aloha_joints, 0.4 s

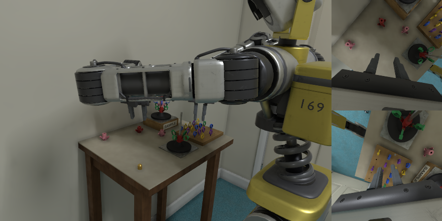R joints 106 38 -121 112 95 -65 -61, 396 -147 106, -1 3 -100, 76 65 1, 24. L joints 81 39 -85 95 -97 70 -1, 506 105 135, 18 -29 -94, -84 -54 0, 40. Torso joints 420. Base. Camera -187 648 454, 67 -67 -31, -70 -72 5
[1.407, 0.677, -1.487, 1.662, -1.691, 1.216, -0.016, 0.37, 1.841, 0.667, -2.107, 1.959, 1.658, -1.135, -1.068, 0.21, 0.420, 0.000, 0.000, 0.000]

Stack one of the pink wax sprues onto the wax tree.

[1.390, 0.342, -1.531, 1.451, -1.796, 1.184, 0.170, 0.37, 1.737, 0.946, -2.077, 1.730, 1.915, -1.015, -1.067, 0.21, 0.419, 0.000, 0.000, 0.000]
